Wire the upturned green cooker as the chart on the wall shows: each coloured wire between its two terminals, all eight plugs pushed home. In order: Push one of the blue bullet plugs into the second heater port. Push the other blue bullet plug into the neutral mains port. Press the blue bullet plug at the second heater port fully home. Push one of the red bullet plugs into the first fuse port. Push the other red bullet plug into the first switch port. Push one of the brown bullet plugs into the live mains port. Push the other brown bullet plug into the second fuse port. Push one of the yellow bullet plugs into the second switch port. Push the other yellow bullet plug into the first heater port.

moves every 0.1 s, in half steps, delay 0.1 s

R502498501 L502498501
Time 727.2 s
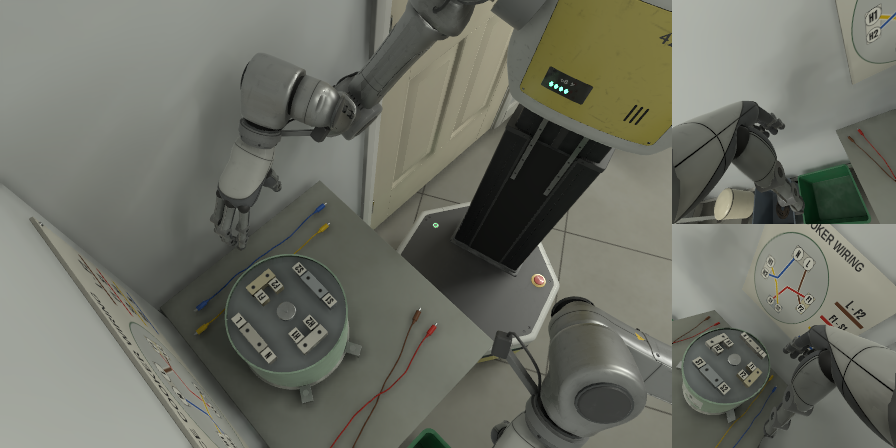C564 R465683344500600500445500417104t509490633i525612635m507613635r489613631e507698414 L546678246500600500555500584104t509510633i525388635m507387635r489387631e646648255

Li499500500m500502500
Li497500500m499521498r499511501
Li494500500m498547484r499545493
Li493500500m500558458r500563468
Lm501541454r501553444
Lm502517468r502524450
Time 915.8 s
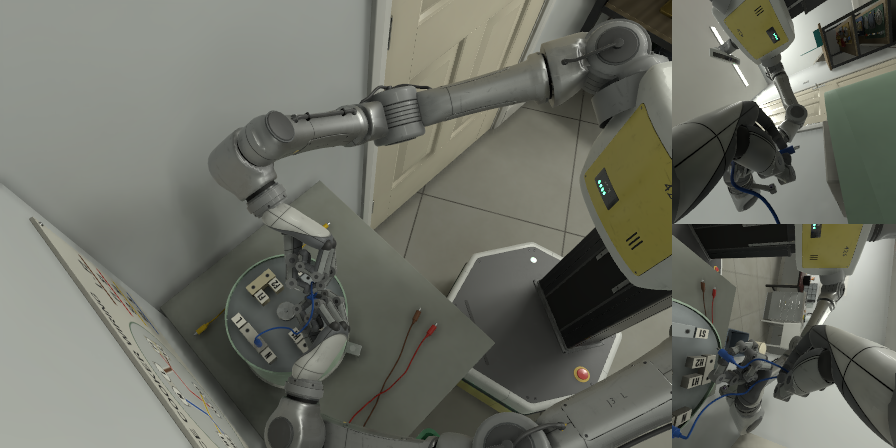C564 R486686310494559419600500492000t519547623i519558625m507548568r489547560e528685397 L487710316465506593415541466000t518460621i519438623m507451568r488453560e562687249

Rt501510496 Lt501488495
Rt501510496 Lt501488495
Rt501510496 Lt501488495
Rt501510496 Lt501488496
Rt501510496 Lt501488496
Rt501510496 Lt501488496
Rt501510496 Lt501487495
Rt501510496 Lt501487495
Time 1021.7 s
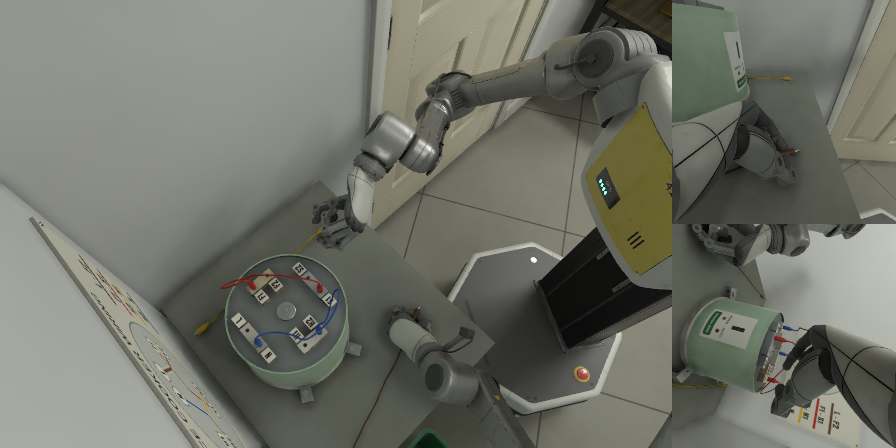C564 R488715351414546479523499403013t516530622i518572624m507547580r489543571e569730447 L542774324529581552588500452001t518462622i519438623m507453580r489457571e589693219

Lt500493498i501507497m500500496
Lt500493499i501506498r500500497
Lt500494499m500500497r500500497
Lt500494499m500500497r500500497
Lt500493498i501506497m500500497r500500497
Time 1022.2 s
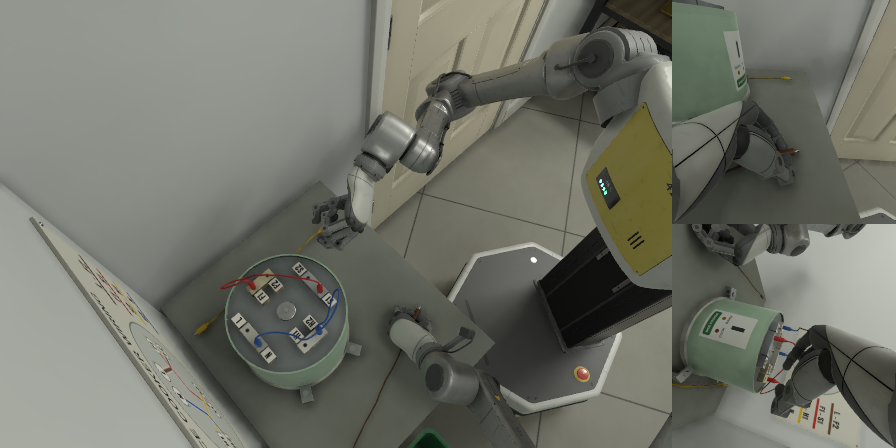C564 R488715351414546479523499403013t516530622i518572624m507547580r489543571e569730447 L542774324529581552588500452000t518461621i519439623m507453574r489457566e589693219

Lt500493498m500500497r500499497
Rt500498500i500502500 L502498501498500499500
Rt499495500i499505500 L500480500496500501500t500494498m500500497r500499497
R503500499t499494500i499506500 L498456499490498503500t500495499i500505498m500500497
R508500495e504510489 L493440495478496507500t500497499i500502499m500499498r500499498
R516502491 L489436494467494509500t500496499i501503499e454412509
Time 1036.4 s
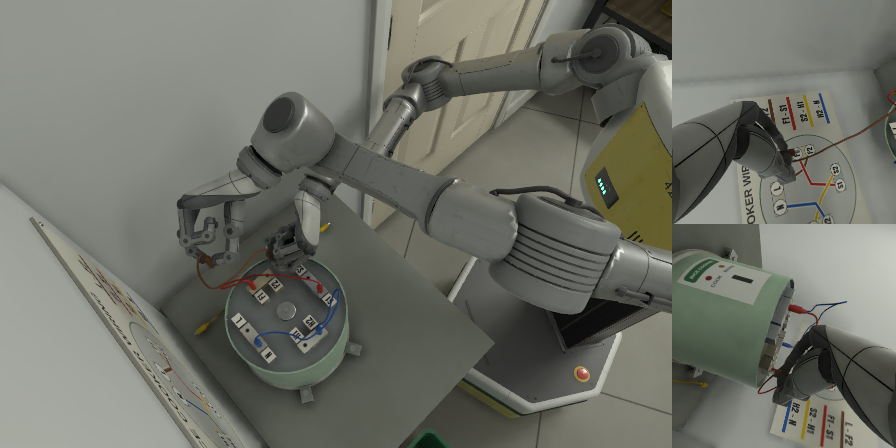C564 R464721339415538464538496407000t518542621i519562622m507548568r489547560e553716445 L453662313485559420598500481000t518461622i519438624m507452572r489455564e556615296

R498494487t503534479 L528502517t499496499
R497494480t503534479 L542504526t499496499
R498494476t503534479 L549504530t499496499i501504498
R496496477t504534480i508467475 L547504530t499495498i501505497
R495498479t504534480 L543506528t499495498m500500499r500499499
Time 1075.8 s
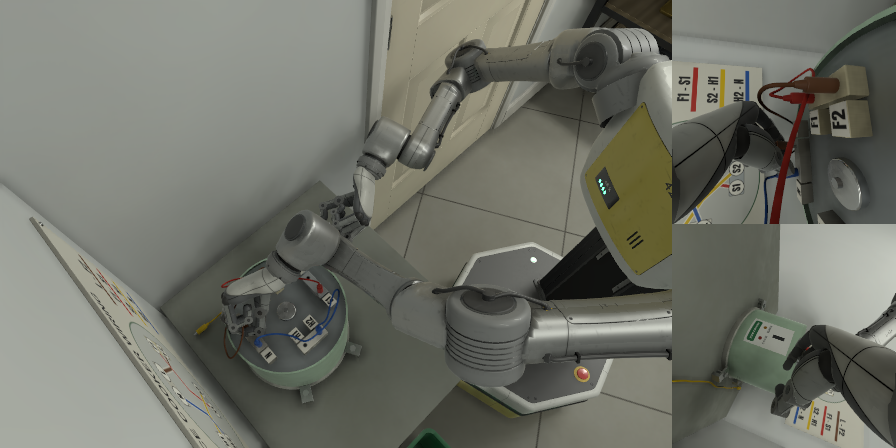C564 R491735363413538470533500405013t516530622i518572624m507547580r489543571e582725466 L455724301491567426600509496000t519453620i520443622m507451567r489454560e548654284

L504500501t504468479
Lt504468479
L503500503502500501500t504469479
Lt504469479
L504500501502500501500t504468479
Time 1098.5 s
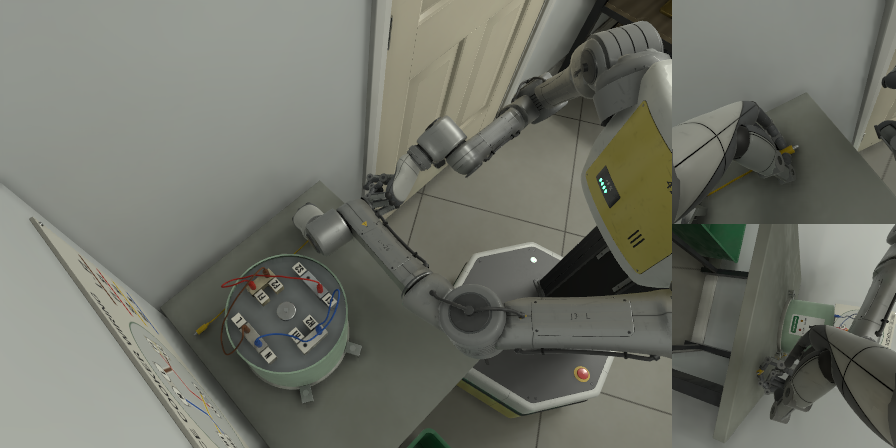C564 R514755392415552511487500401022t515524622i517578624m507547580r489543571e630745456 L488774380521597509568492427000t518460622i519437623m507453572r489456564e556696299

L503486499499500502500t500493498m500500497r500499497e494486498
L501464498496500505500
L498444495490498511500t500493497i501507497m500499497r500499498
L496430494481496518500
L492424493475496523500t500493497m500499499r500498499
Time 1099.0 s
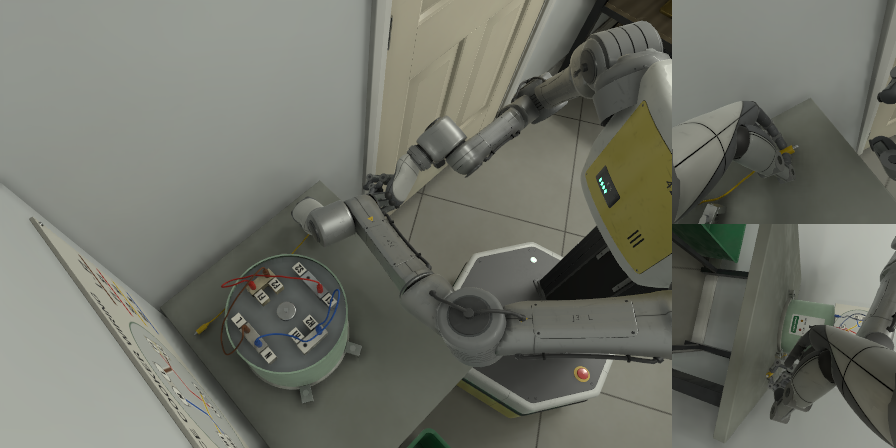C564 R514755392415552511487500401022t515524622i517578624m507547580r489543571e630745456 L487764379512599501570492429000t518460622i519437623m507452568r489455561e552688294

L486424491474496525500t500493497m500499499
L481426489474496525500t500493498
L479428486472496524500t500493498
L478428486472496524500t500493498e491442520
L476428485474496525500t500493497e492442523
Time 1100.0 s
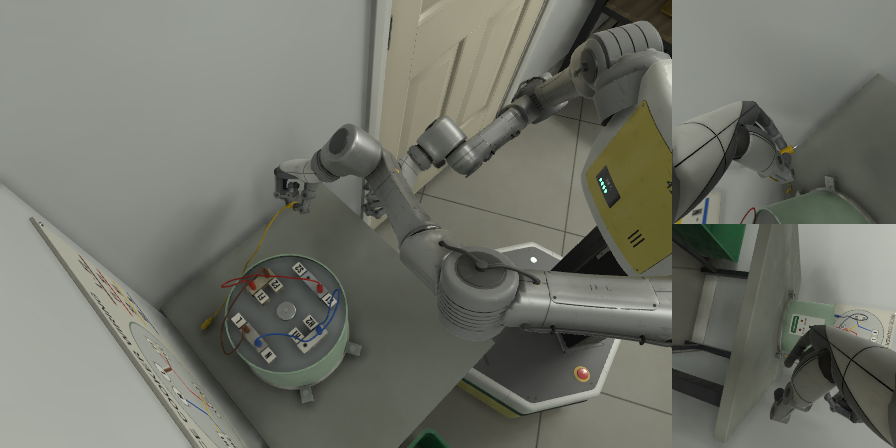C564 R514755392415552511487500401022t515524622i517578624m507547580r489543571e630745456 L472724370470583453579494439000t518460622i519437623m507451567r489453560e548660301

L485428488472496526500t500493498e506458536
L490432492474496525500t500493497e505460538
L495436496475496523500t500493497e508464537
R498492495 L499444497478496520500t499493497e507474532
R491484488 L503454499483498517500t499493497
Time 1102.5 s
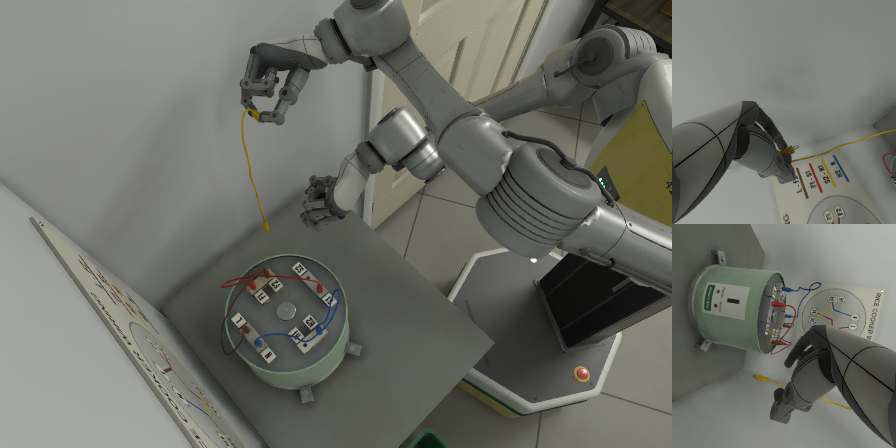C564 R482708362416553514483500401022t515524622i517578624m507547580r489543571e567736428 L469645368452549427583499444000t518460622i519438623m507451567r489453560e558618314

R493484491 L503466497t499493497
L503484497t499493497
Lt499493497
R503498499 L503498499t499492497
Lt499492497
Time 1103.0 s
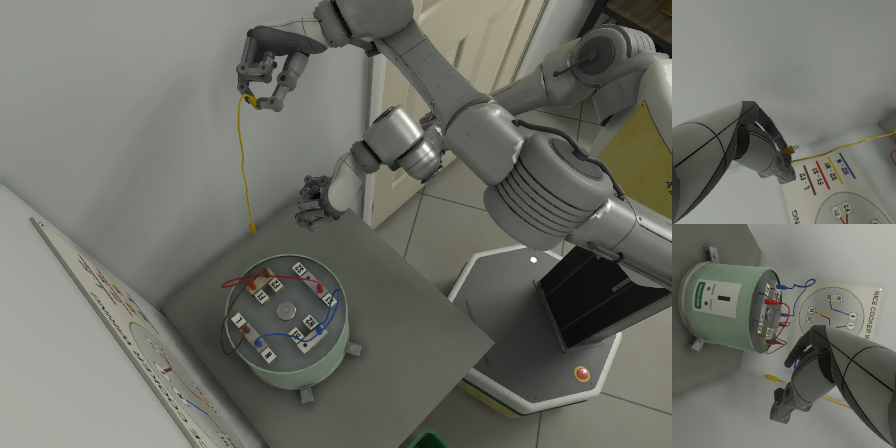C564 R480706361416553514483500401022t515524622i517578624m507547580r489543571e565735427 L469641368452549427583499444000t518460622i519438623m507451567r489453560e559616314

Lt499492497
Lt499492497
Lt499493497
L505500498t499493497
Lt499493497
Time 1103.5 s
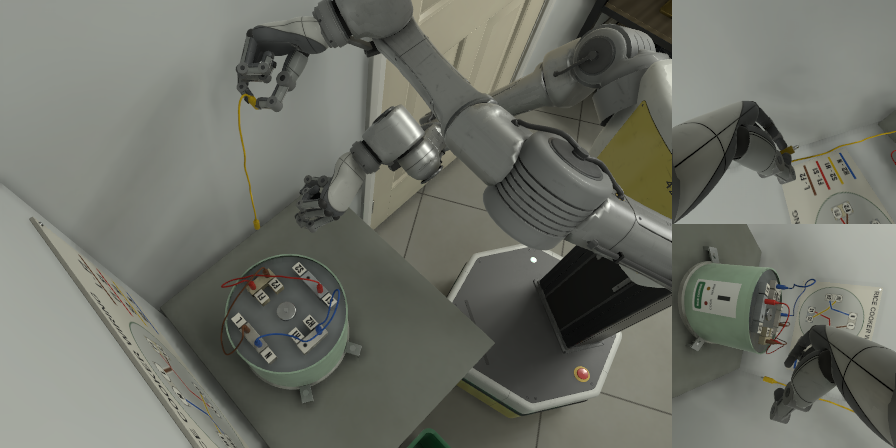C564 R480706361416553514483500401022t515524622i517578624m507547580r489543571e565735427 L469641368452549427583499444000t518460622i519438623m507451567r489453560e559616314

Lt499492498
Lt498492498
Lt498492498
Lt498492497
Lt498492497
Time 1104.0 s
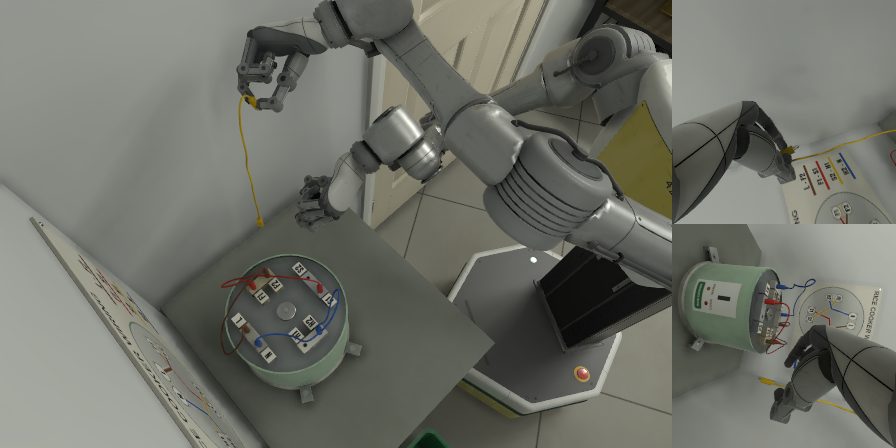C564 R480706361416553514483500401022t515524622i517578624m507547580r489543571e565735427 L469641368452549427583499444000t518460623i519438623m507451567r489453560e559616314

Lt498492497
Lt498492497
Lt498492497
Lt498492497
Lt498492497
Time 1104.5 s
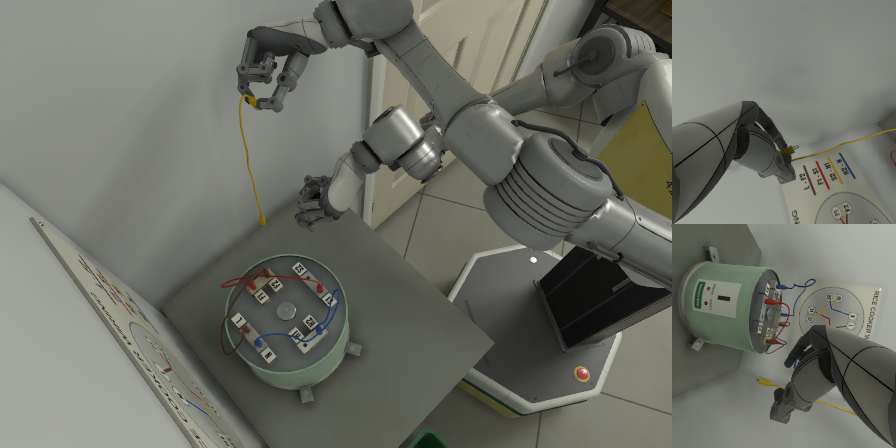C564 R480706361416553514483500401022t515524622i517578624m507547580r489543571e565735427 L469641368452549427583499444000t518460622i519438623m507451567r489453560e559616314

Lt498492497
Lt498492497
Lt498492497
Lt498492497
Lt498492497
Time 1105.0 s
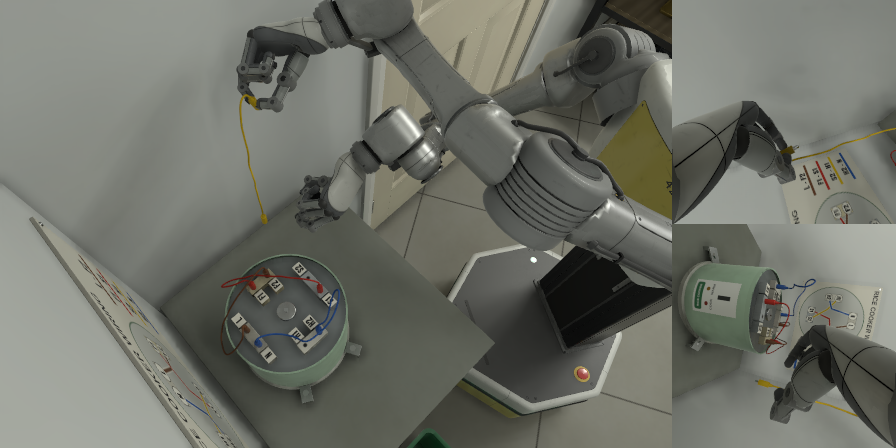C564 R480706361416553514483500401022t515524622i517578624m507547580r489543571e565735427 L469641368452549427583499444000t518460622i519438623m507451567r489453560e559616314

Lt498492497
Lt498492497
Lt498492497
Lt498492497
Lt498492497
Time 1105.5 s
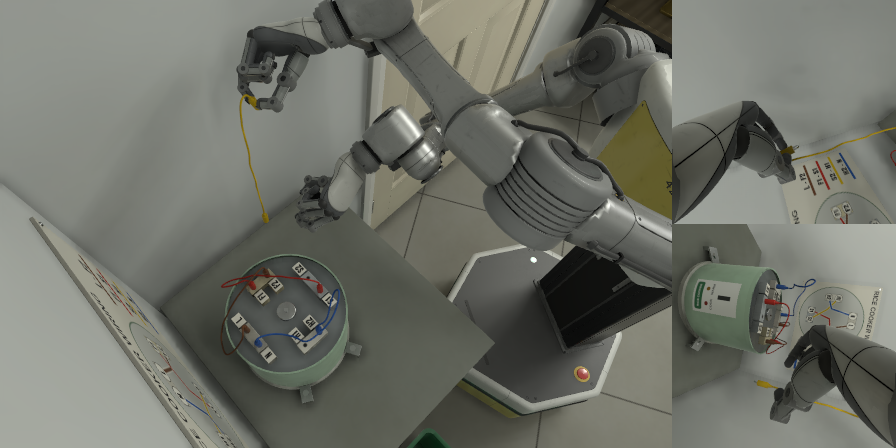C564 R480706361416553514483500401022t515524622i517578624m507547580r489543571e565735427 L469641368452549427583499444000t518460622i519438623m507451567r489453560e559616314

Lt498492497
Lt498492497
Lt498492497
Lt498492497
Lt498492497
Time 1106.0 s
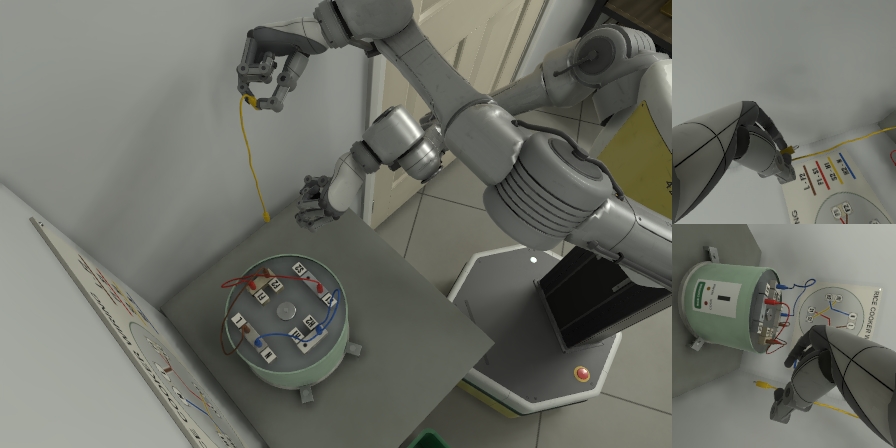C564 R480706361416553514483500401022t515524622i517578624m507547580r489543571e565735427 L469641368452549427583499444000t518460622i519438623m507451567r489453560e559616314

Lt498492497
Lt498492497
Lt498492497
R492508497 Lt498492497
R479520494 Lt498492497
R464534493 Lt498492497
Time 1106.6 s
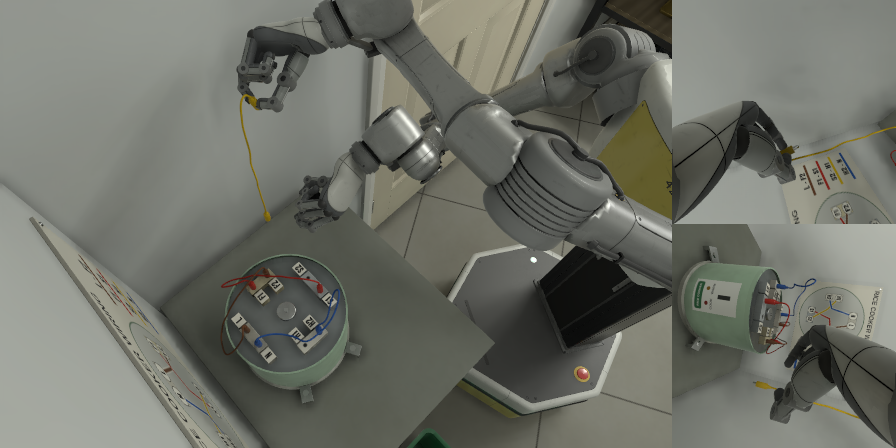C564 R478708361417553514483500401022t515524622i517578624m507547580r489543571e565735427 L469641368452549427583499444000t518460622i519438623m507451567r489453560e559616314

R452544491 Lt498492497
R453540494 Lt498492497
R460526498500500500500 Lt498492497
R472512501 Lt498492497
R483502500 Lt498492497
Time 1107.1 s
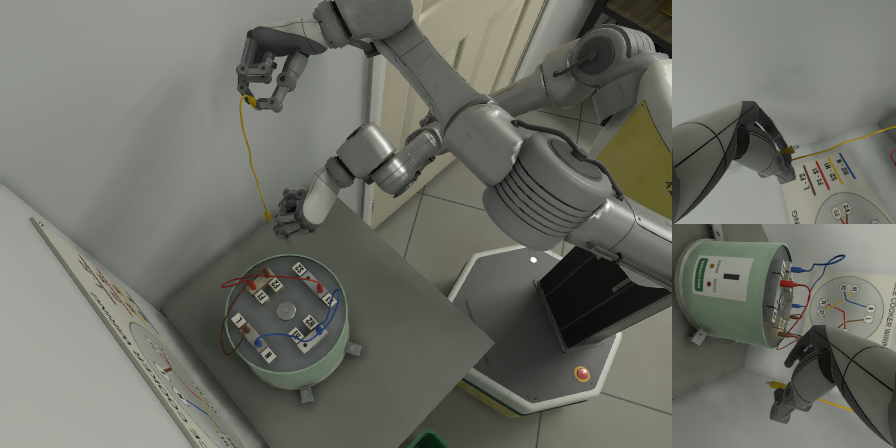C564 R466718360417554515483500402022t515524622i517578624m507547580r489543571e564734426 L469641368452549427583499444000t518460622i519438623m507451567r489453560e559616314

R494498498 Lt498492497
Lt497492497
R503498499 Lt497492497
Lt497492497
Rt500501500i500499500 Lt497492497
R498498499t501505500i501495500 Lt497492497
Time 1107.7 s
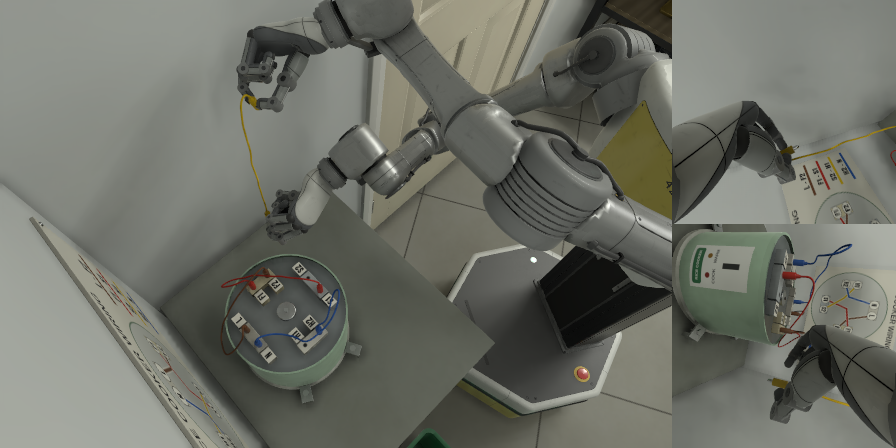C564 R465718360417553514483500401022t515524622i517578624m507547580r489543571e563734426 L469641368452549427583499444000t518460622i519438623m507451567r489453560e559616314

R495498502 Lt497492497
R492498504t501505500i501495500 Lt497492497
R492498504t501504500i501495500 Lt497492497
R495496502t500504500i500495500 Lt497492497
R497496501t501504500i500495500 Lt497492497
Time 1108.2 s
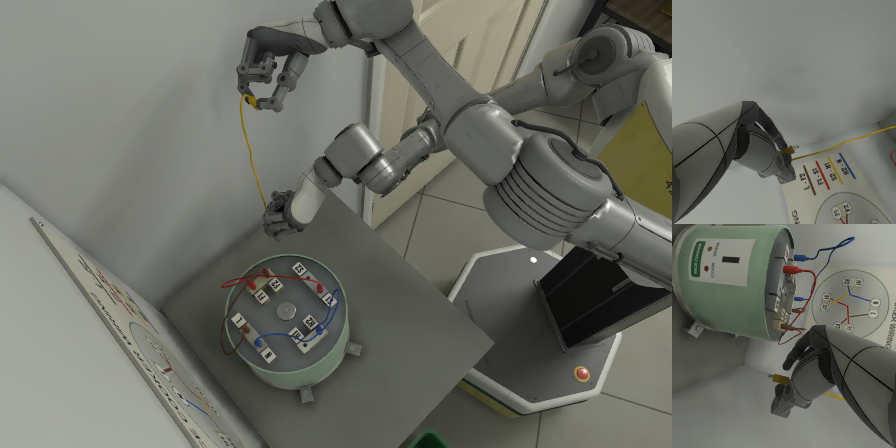C564 R463718361417553515483500401011t517531622i518570624m507547580r489543571e562733427 L469641368452549427583499444000t518460622i519438623m507451567r489453560e559616314

R497498501t501504500i500495500 Lt497492497
Rt501504500i501495500 Lt497492497
Rt501504500i501495500 Lt497492497
Rt501504500i501495500 Lt497492497
Rt500504500i500495500 Lt497492497
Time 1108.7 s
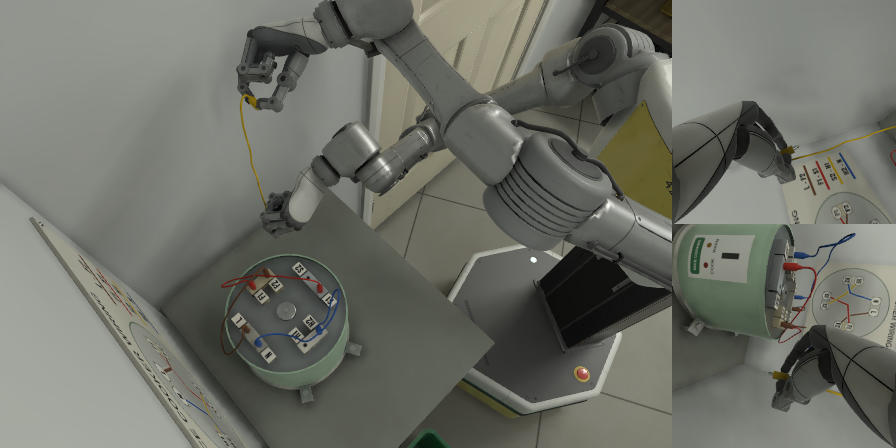C564 R462718361417553515483500401001t517537622i519563624m507547580r489543571e562733427 L469641368452549427583499444000t518460622i519438623m507451567r489453560e559616314

Rt500503499i500496498 Lt497492497
Rt502518493i504482489m500500498r500501498 Lt497492497
Rt504531484i507471478m500500496r500500497 Lt497492497
Rt505536479i508468473r500500497 Lt497492497
Rt504535480i508469474m500500497r500500497 Lt497492497
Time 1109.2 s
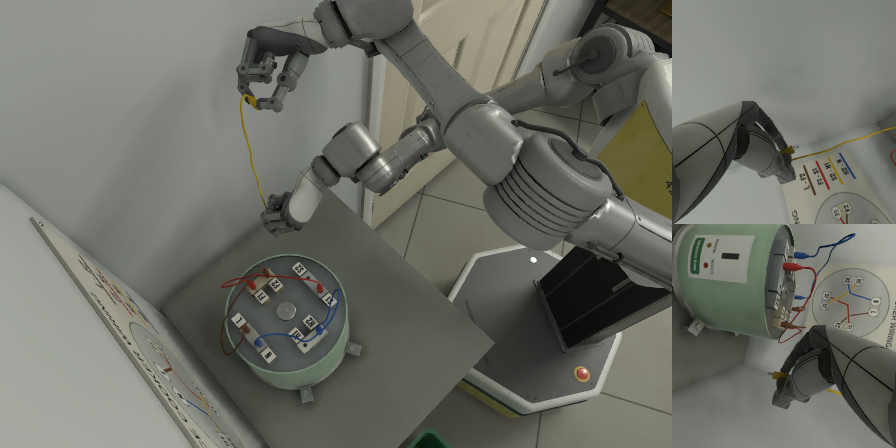C564 R462718361417553515483500401000t518540621i519560623m507547576r489543569e562733427 L469641368452549427583499444000t518460622i519438623m507451567r489453560e559616314

Rt504535480i508467474m500500497r500500497 Lt497492497
Rt504534480m500500497r500500497 Lt497492497
Rt504530484i507470479 Lt497492497
Rt501513495i503486493m500500501r500501500 Lt497492497
Rt500499500i500499500m500500502r500500502 Lt497492497
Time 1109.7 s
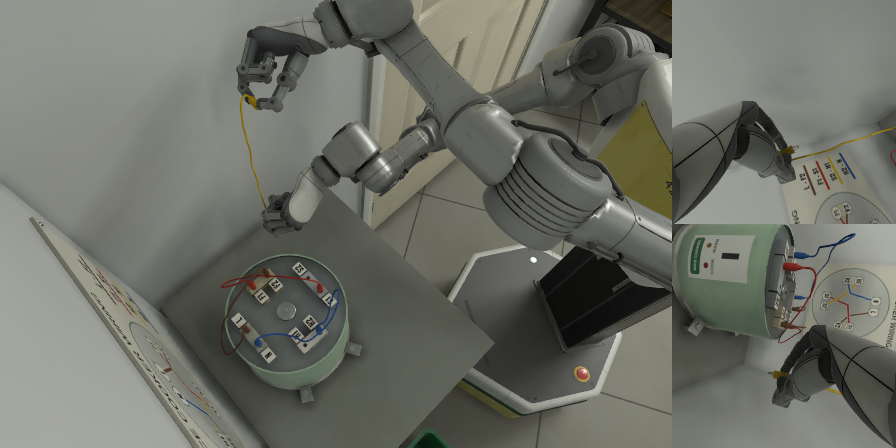C564 R462718361417553515483500401000t518540621i520561623m507547573r489544565e562733427 L469641368452549427583499444000t518460622i519438623m507451567r489453560e559616314

Ri499500500 Lt497492497
Rt500500499i498501499 Lt497492497
Rt500500499 Lt497492497
Rt500499499i500501499 Lt497492497
Rt499495500i499506499m500500501r500500501 Lt497492497
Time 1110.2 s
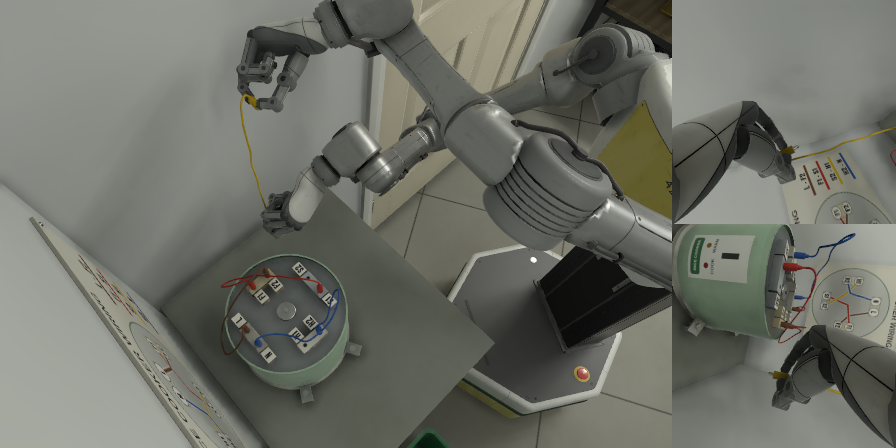C564 R462718361417553515483500401002t518537621i519564623m507547575r489543567e562733427 L469641368452549427583499444000t518460622i519438623m507451567r489453560e559616314

Rt499493501i498507500m500500503r500500502 Lt497492497
Rt499495501m500500504r500500503 Lt497492497
Rt500498501i500502501r500500503 Lt497492497
Ri500500501 Lt497492497
R505498498m499500501 Lt497492497
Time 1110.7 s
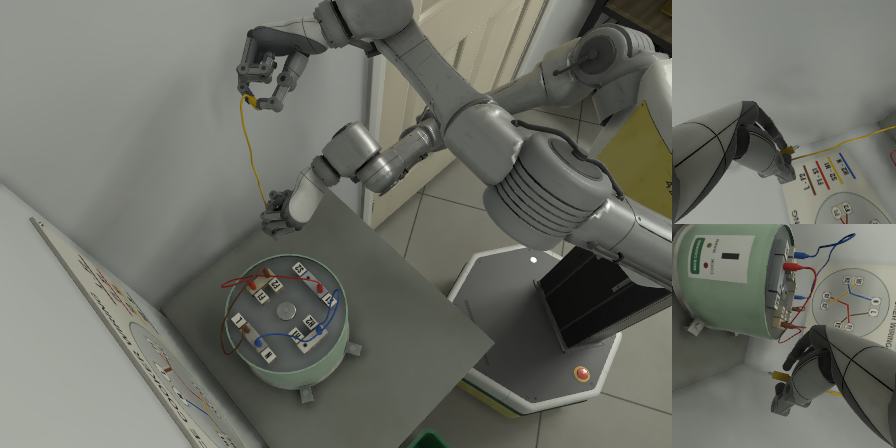C564 R462718361417553515483500401011t517531622i518570624m507547579r489543571e562733427 L469641368452549427583499444000t518460622i519438623m507451567r489453560e559616314

Lt497492497
R505498498m500500501 Lt497492497
Rm500500501 Lt497492497
Lt497492497
Lt497492497
Lt497492497
Rt500501500i500498500 Lt497492497
R504496499t501504500i501495500 Lt497492497
Rt501505500i501494500 Lt497492497
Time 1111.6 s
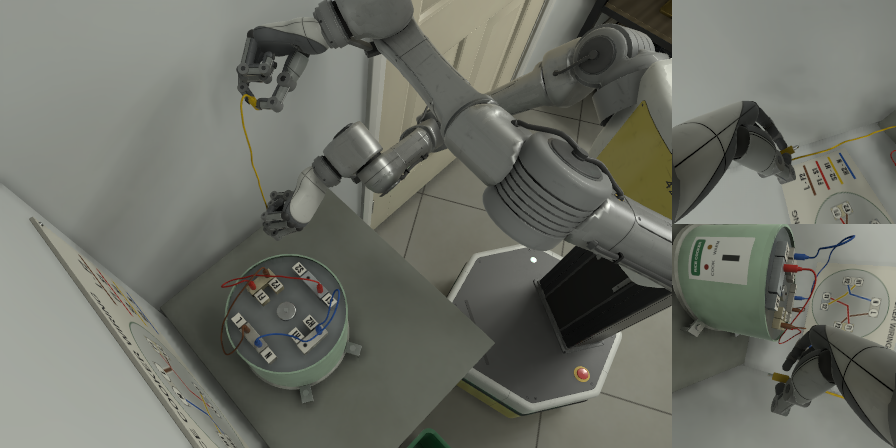C564 R463718361417553515483500401009t517533622i518568624m507547580r489543571e562733427 L469641368452549427583499444000t518460622i519438623m507451567r489453560e559616314

Rt501505500i501494500 Lt497492497
R503498497t501505500i500494500 Lt497492497
Rt501505500i500494500 Lt497492497
Rt500501500i500499499 Lt497492497
R503498499t500504498i501495496m500500499 Lt497492497
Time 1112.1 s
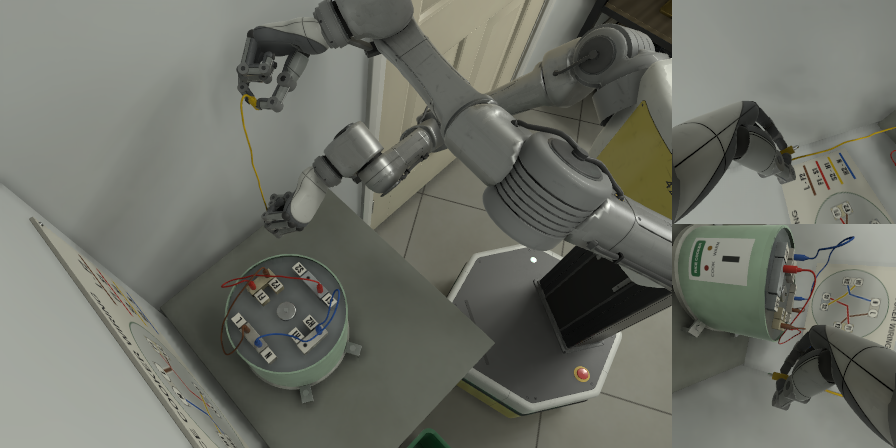C564 R463718361417553515483500401000t518538623i519562625m507547580r489543571e563733427 L469641368452549427583499444000t518460622i519438623m507451567r489453560e559616314

Rt501509496i502490494m500500497r500500497 Lt497492497
Rt501513495i502486493 Lt497492497
Rt501513495i502488494m500500497r500500497 Lt497492497
Rt501513495m500500497r500500497 Lt497492497
Rt501513495m500500497r500500497 Lt497492497
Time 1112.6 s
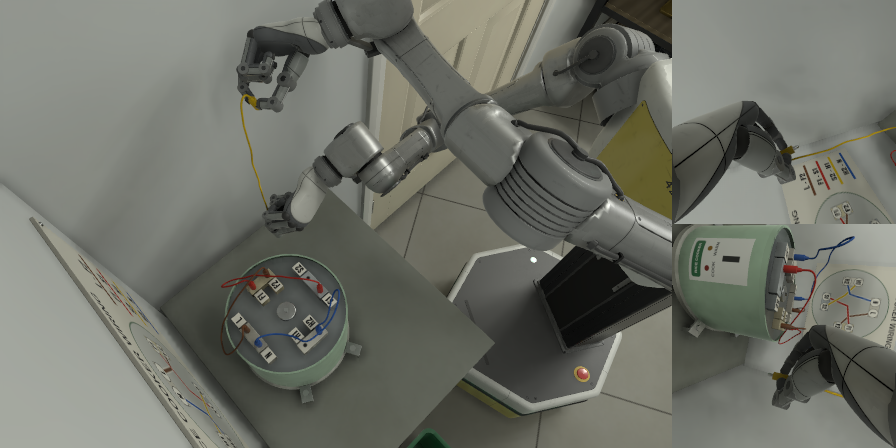C564 R463718361417553515483500401000t518539622i519560623m507547576r489543568e563733427 L469641368452549427583499444000t518460622i519438623m507451567r489453560e559616314

Rt501513495m500500497r500500497 Lt497492497
Rt501513495m500500497r500501497 Lt497492497
Rt501513495m500500497r500501497 Lt497492497
Rt501513496m500500497r500501497 Lt497492497
Rt501513496m500500497r500501498 Lt497492497
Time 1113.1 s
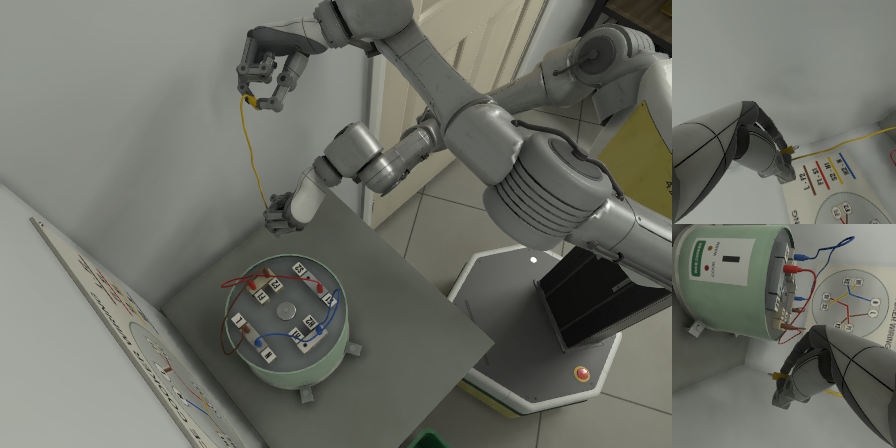C564 R463718361417553515483500401000t518539622i519560623m507547572r489544563e563733427 L469641368452549427583499444000t518460622i519438623m507451567r489453560e559616314

Rt501513495m500501497r500501498 Lt497492497
Rt501513495r500501499 Lt497492497
Rt501513495r500501499 Lt497492497
R503496499t501512495i502489495 Lt497492496i502508496
R506482489500494500500t501511496i502490496e491496495 L503498491502498501500t497491496i502509496
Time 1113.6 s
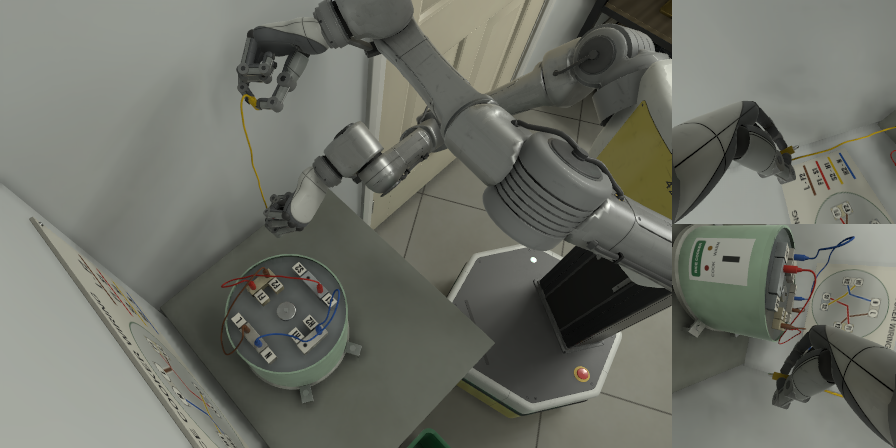C564 R463718361417553515483500401000t518539622i519560623m507548568r489546560e563733427 L469641368452549427583499444000t518460622i519438623m507451567r489453560e559616314

R511464476500488500500t501510496i502491496e481486495 L504498482502496501500t497490496
R515444459499482502500t500510496 L504498476500494500500t497490497
R519426443497476503500t500510496 L506500472500492500500t497490497
R524430432497470501500t500509497i501491496 L506504470503490499500t497490496
R527446425498466499500t500509497i501492496 L505504468503490499500t497490496
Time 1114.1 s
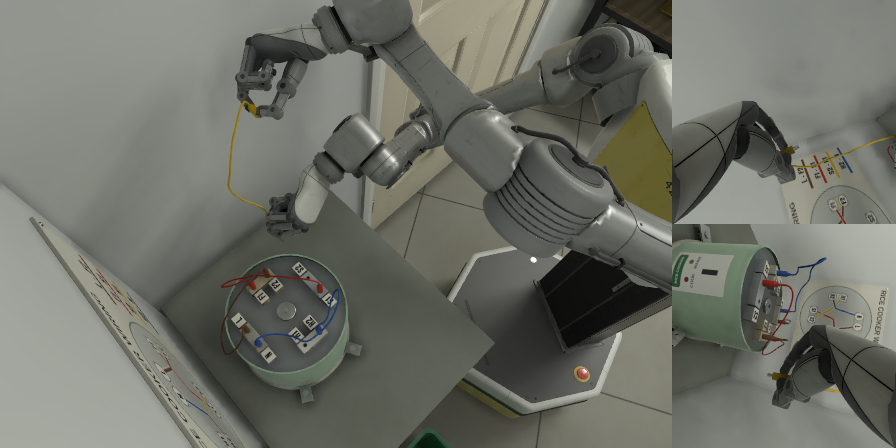C564 R467703348415552498502498400000t518539622i520561624m507548568r489546560e554726426 L469642362456550425586500450000t518460622i520438624m507451567r489453560e558616310

R527468418498464499500t500509496 L504506461500490500500t497490496i501510495
R528484417500464500500t500509496e473476480 L502510454500490500500t497491496
R527496414500462500500t500509496e477480475 L501516445503490499500t497490496
R528506412498462499500t500509497 L500518436503488499500t497490496
R524524417498466499500t500509497 L501524428503486499500t497490496e492508457
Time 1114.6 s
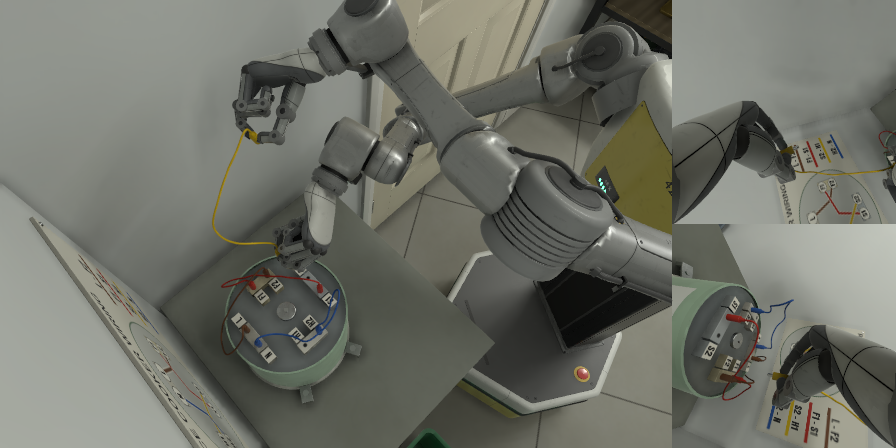C564 R473699327420552472532498405000t518539622i520561624m507548568r489546560e547719420 L469646351463551422590500457000t518460622i519438623m507451567r489453560e556617301

R521542425500470500500t500509497 L499532419503484499500t497490496e492510450
R518548432500474500500t500509496 L496536411503484499500t497490496e491518443
R515548440500480500500t500509496 L493540406501486498500t497490496e492522440
R515540446500484500500t500509496 L495540409501486498500t497490496e495520443
R518528449500488500500t500509497i501491495 L496538416502488501500t497490496
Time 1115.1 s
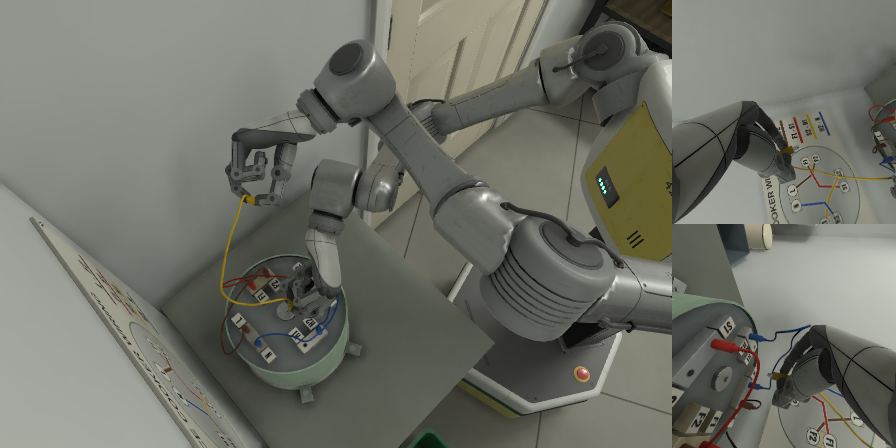C564 R478712306429552453555498416000t518539622i520561624m507548568r489546560e546719413 L468657325475553419596500471000t518460622i519438623m507451567r489453560e554620285

R519516458500490500500 L496534428502490501500t497490496
R520512463500492500500 L496528439501492498500t497490496
R513514475 L497520454501494498500t497491496
R510518484 L500516466500496500500t497491496
R507518492500498500500 L501510479500496500500t497490496
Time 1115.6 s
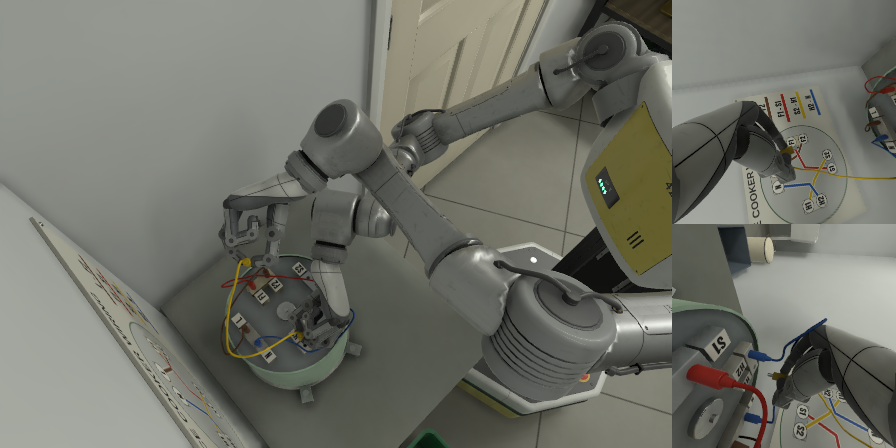C564 R482716297432553449559498419000t518539622i519560623m507548568r489546560e546720408 L466664311481554418597500477000t518460622i519438623m507451567r489453560e554624275

R505512498 L501506485t497490497
R502506501 L501502492t497490497
Lt497490496
L503498499t497490496
Lt497490496
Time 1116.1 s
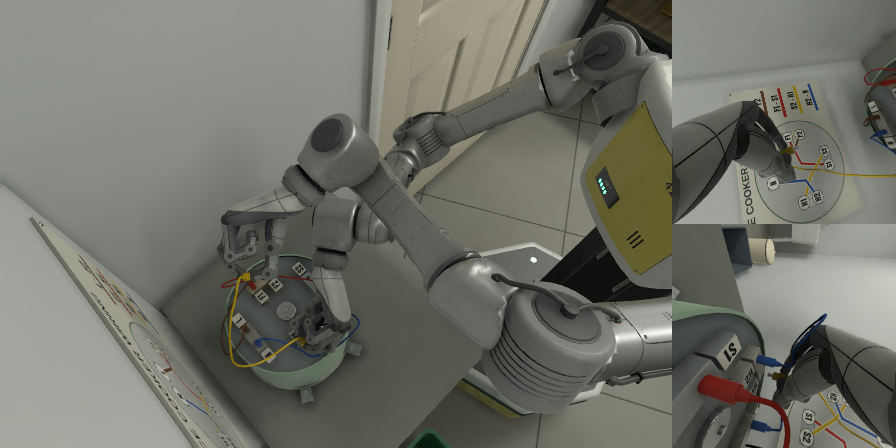C564 R482719297432553448560498420000t518539622i519560623m507548568r489546560e547720408 L466666308482554418598500478000t518460622i519438623m507451567r489453560e554625274

Lt496490496
Lt496490496
Lt496490496
Lt496490496
L504498501t496490496
Lt496490496
Lt496490496
Lt496490496
R504500499 Lt496490496
R504504499 Lt496490496
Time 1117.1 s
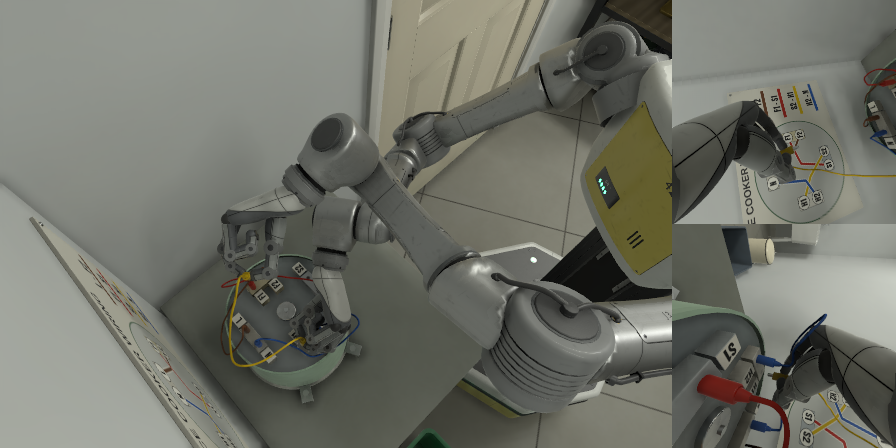C564 R482719297432553448560498420000t518539622i519560623m507548568r489546560e547721408 L466666308482554418598500478000t518460622i519438623m507451567r489453560e554625274

R506506500 Lt496490496
R504506501 Lt496490496
R502506501 Lt496490496
R503506499 Lt496490496
R503504499 Lt496490496
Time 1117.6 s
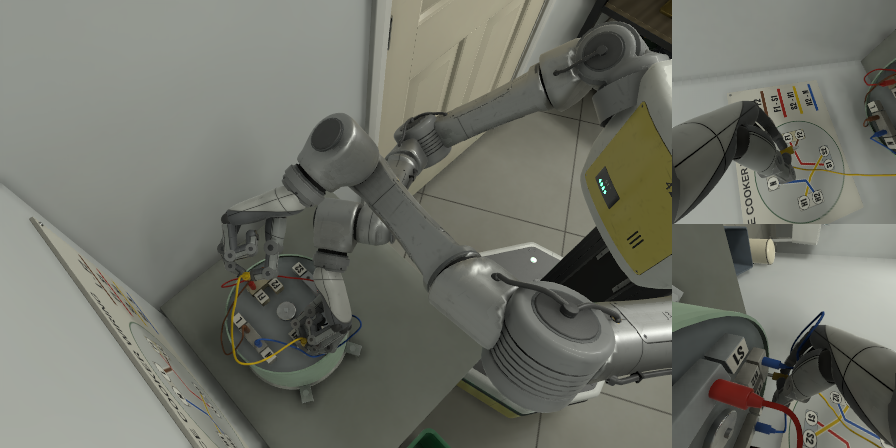C564 R482721297432553448560498420000t518539622i519560623m507548568r489546560e548722408 L466666308482554418598500478000t518460622i519438623m507451567r489453560e554625274

R503504499 Lt496490496
Lt496490496
R504504501 Lt496490496
Lt496490496
Lt496490496
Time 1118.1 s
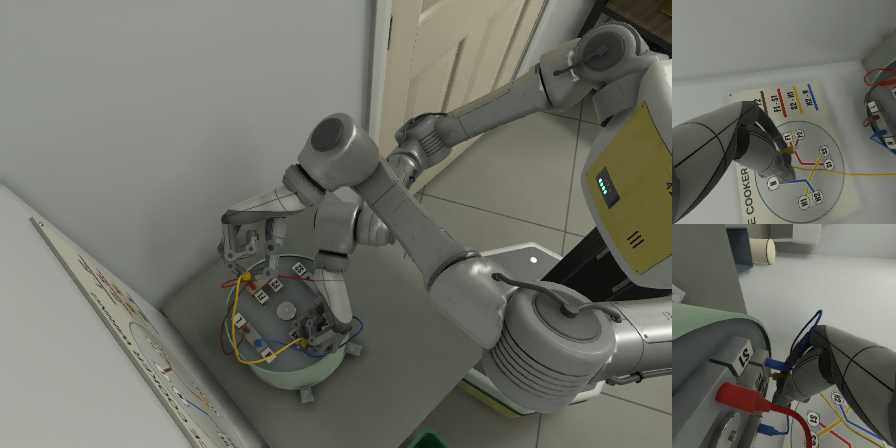C564 R482722297432552448560498420000t518539622i519560623m507548568r489546560e548722409 L466666308482554418598500478000t518460622i519438623m507451567r489453560e554625274

Lt496490496
Lt496490496
Lt496490496
Rt501516494i503485492m500500501r500500501 Lt496490496
R501502498t503528487i506474483r500500502 Lt496490496
Rt505536479i508468474r500500501 Lt496490496
R501504498t505537478i508468473 Lt496490496
R501506498t505537478m500500499r500500499 Lt496490496
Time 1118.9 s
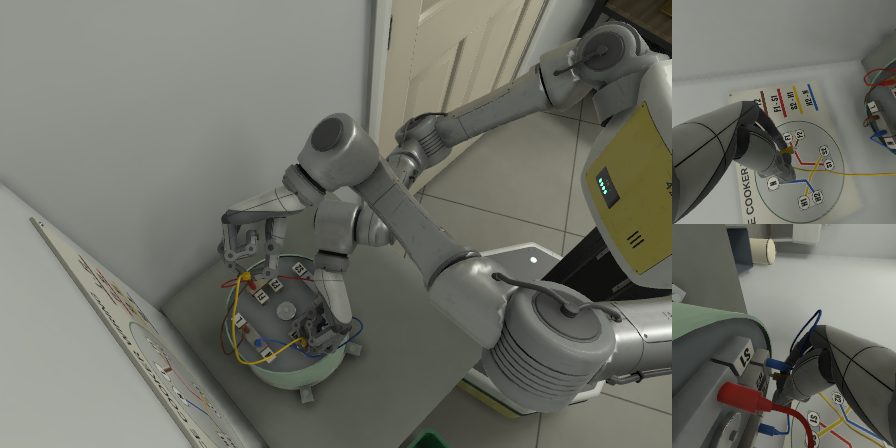C564 R482722297432552448560498420000t518540622i519560623m507548569r489546562e548722409 L466666308482554418598500478000t518460622i519438623m507451567r489453560e554625274

R503508499t505536478 Lt496490496
R503510497t505536478 Lt496490496
R503512497t505536478 Lt496490496
R503514499t505536478 Lt496490496
R503518499t505536478 Lt496490496
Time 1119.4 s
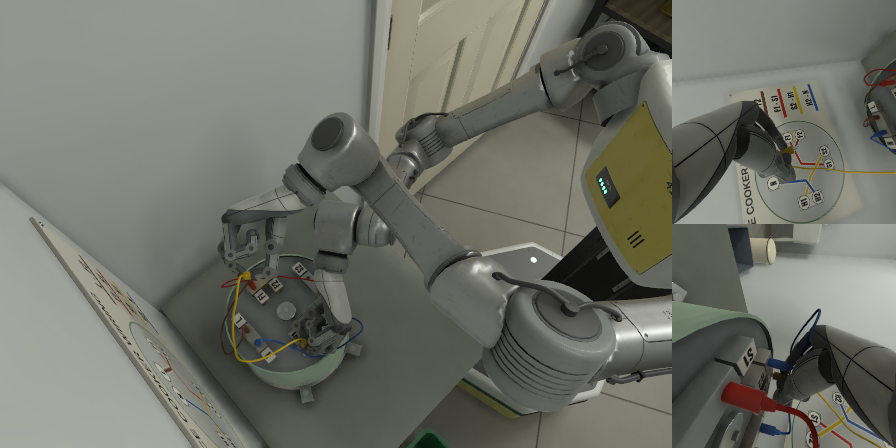C564 R482723297432552448560498420000t518540622i519560623m507548568r489546561e548722409 L466665308482554418598500478000t518460622i519438623m507451567r489453560e554625274

R501520496t505536478 Lt496490496
R501518496t505536478 Lt496490496
R503518499t505536478i508467474 L501498498t496490496
R503522499t505536478 Lt496490496
R503526497t505536478 Lt496490496
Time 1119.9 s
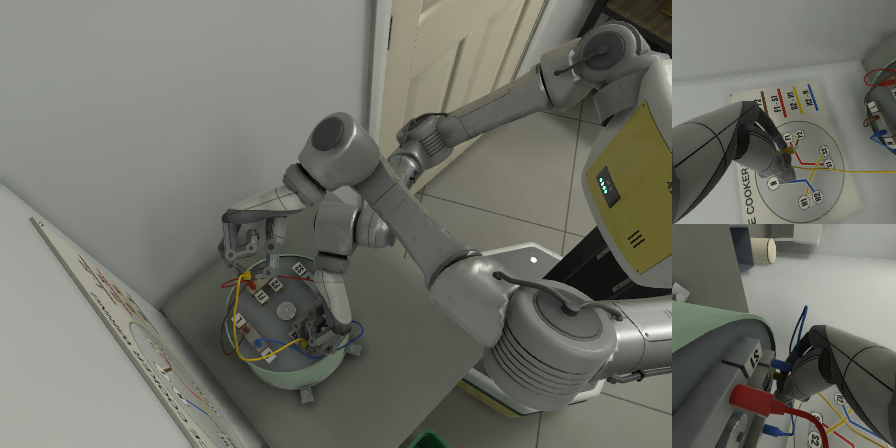C564 R482724297432552448560498420000t518540622i519560623m507548567r489546561e549723409 L466665308482554418598500478000t518460622i519438623m507451567r489453560e554625274

R503528497t505536478 Lt496490496
R503532497t505536478 Lt496490496
R501500498500500500500t505536478 Lt496490496
R501498498501500498500t505536478 Lt496490496
Rt505536477i508467473 Lt496490496
